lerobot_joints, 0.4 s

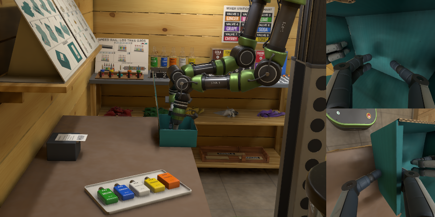R joints -11 5 77 -10 -85 -77, 476 -96 830, 1 50 -87, 2 87 50, 3, tips 0 -6 140, 12 13 146, -12 14 146. L joints -20 4 79 -14 -77 -68, 493 39 834, 14 -49 -86, 10 87 -48, 41, tips 0 30 146, 12 -28 147, -12 -28 147. Torso joints 771. Base. Camera 628 1789 1422, -5 -96 -27, -100 4 3
{"right_j1.pos": -10.8, "right_j2.pos": 4.9, "right_j3.pos": 77.4, "right_j4.pos": -9.9, "right_j5.pos": -84.9, "right_j6.pos": -76.6, "right_grip.pos": 2, "right_thumb_x.pos": 0.0, "right_thumb_y.pos": -6.0, "right_thumb_z.pos": 139.8, "right_index_x.pos": 11.5, "right_index_y.pos": 13.4, "right_index_z.pos": 146.3, "right_middle_x.pos": -11.5, "right_middle_y.pos": 13.9, "right_middle_z.pos": 146.1, "left_j1.pos": -19.6, "left_j2.pos": 4.0, "left_j3.pos": 78.7, "left_j4.pos": -13.9, "left_j5.pos": -77.3, "left_j6.pos": -68.0, "left_grip.pos": 32, "left_thumb_x.pos": 0.0, "left_thumb_y.pos": 30.0, "left_thumb_z.pos": 145.9, "left_index_x.pos": 11.5, "left_index_y.pos": -27.7, "left_index_z.pos": 147.0, "left_middle_x.pos": -11.5, "left_middle_y.pos": -28.0, "left_middle_z.pos": 146.8, "t1.pos": 770.5, "forward.pos": 0.0, "left.pos": 0.0, "turn_left.pos": 0.0}

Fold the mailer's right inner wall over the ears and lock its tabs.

{"right_j1.pos": -14.7, "right_j2.pos": 13.8, "right_j3.pos": 65.6, "right_j4.pos": -9.7, "right_j5.pos": -82.6, "right_j6.pos": -73.1, "right_grip.pos": 0, "right_thumb_x.pos": 0.0, "right_thumb_y.pos": 13.4, "right_thumb_z.pos": 128.4, "right_index_x.pos": 11.5, "right_index_y.pos": -11.7, "right_index_z.pos": 134.3, "right_middle_x.pos": -11.5, "right_middle_y.pos": -10.6, "right_middle_z.pos": 134.1, "left_j1.pos": -12.2, "left_j2.pos": 8.7, "left_j3.pos": 71.2, "left_j4.pos": -13.3, "left_j5.pos": -73.0, "left_j6.pos": -73.9, "left_grip.pos": 53, "left_thumb_x.pos": 0.0, "left_thumb_y.pos": 56.0, "left_thumb_z.pos": 147.3, "left_index_x.pos": 11.5, "left_index_y.pos": -28.4, "left_index_z.pos": 147.0, "left_middle_x.pos": -11.5, "left_middle_y.pos": -28.1, "left_middle_z.pos": 146.7, "t1.pos": 770.1, "forward.pos": 0.0, "left.pos": 0.0, "turn_left.pos": 0.0}
